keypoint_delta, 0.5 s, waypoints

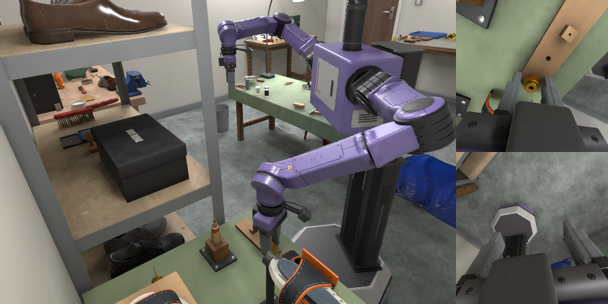R -11 378 1332, 0 100 0, -8 0 100, 94. L 78 623 603, 1 100 0, 60 0 80, 34. Base. Camera 1454, -3 48 88, 100 6 0

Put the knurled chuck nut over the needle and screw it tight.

R500500500 L501502500478500473518500527 B500500500
